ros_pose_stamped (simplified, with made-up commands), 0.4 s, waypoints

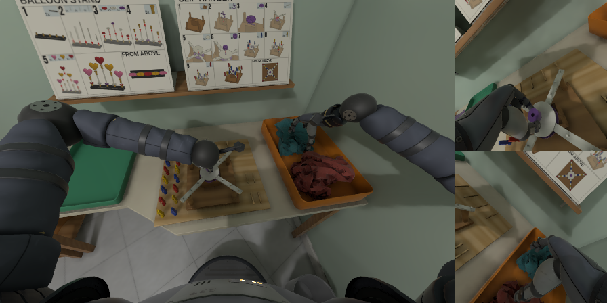R 564 -286 221, 0 1 -100, 95 32 0, 92, tips 15 -7 124, 24 101 125, 6 100 125, -10 40 66, -21 40 60. L 478 75 148, -1 0 -100, -95 -32 1, 13, tips 15 -27 124, 15 -64 126, 7 -45 62, -10 -43 56, -22 -42 51. Base. Head 0 49. Camera 129 0 637, 66 0 -75, 0 -100 0
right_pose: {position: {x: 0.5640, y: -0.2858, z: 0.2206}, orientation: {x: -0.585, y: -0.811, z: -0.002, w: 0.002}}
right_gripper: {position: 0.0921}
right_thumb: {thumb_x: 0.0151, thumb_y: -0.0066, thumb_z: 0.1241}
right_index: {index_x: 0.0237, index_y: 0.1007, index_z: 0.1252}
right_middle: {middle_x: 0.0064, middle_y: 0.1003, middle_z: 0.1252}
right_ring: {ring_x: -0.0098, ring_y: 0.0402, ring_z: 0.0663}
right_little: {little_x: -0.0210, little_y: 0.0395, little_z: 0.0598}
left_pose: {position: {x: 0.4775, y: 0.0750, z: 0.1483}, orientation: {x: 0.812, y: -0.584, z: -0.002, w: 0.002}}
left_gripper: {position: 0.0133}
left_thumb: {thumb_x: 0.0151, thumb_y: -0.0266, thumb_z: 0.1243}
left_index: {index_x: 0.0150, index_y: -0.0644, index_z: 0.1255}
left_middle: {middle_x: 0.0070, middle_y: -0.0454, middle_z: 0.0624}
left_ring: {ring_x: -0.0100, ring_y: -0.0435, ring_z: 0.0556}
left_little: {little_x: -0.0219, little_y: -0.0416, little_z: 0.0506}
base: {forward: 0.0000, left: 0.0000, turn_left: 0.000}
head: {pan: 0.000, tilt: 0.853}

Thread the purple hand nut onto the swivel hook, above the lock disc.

right_pose: {position: {x: 0.5638, y: -0.2862, z: 0.2204}, orientation: {x: -0.585, y: -0.811, z: -0.002, w: 0.002}}
right_gripper: {position: 0.0925}
right_thumb: {thumb_x: 0.0153, thumb_y: -0.0066, thumb_z: 0.1241}
right_middle: {middle_x: 0.0064, middle_y: 0.1001, middle_z: 0.1252}
right_little: {little_x: -0.0208, little_y: 0.0395, little_z: 0.0600}
left_pose: {position: {x: 0.4785, y: 0.0754, z: 0.1436}, orientation: {x: 0.812, y: -0.584, z: 0.002, w: 0.000}}
left_gripper: {position: 0.0000}
left_thumb: {thumb_x: 0.0160, thumb_y: -0.0419, thumb_z: 0.1205}
left_index: {index_x: 0.0170, index_y: -0.0495, index_z: 0.1210}
left_middle: {middle_x: 0.0069, middle_y: -0.0454, middle_z: 0.0623}
left_ring: {ring_x: -0.0101, ring_y: -0.0437, ring_z: 0.0554}
left_little: {little_x: -0.0216, little_y: -0.0416, little_z: 0.0506}
base: {forward: -0.0001, left: 0.0000, turn_left: 0.000}
